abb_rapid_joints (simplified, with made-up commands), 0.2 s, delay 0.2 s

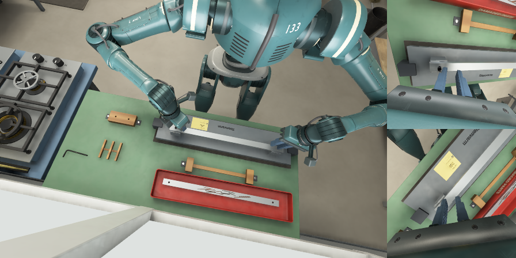R joints 53 66 -62 127 -96 81 -88, 348 -209 118, 0 27 -96, 57 79 22, 20. L joints 51 58 -59 127 -101 86 54, 352 176 118, 1 -26 -97, -15 -96 26, 22. Torso joints 426. Base. Camera 599 -155 770, -36 -1 -93, -17 98 6
T_ROB_R: MoveAbsJ [53.2,66.3,-61.6,127.4,-96.2,80.7,-88.3], v10, fine, tool0;
T_ROB_R: g_MoveTo 19.6;
T_ROB_L: MoveAbsJ [51.3,58.3,-58.9,127.3,-100.7,85.6,54.1], v10, fine, tool0;
T_ROB_L: g_MoveTo 21.7;
Set_torso [425.7];
Set_base [0.0,0.0,0.0];

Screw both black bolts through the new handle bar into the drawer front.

T_ROB_R: MoveAbsJ [57.0,63.1,-64.8,127.6,-101.1,89.7,-119.9], v80, fine, tool0;
T_ROB_L: MoveAbsJ [52.2,54.6,-59.3,127.3,-105.6,95.3,105.2], v80, fine, tool0;
Set_base [0.0,0.1,0.0];
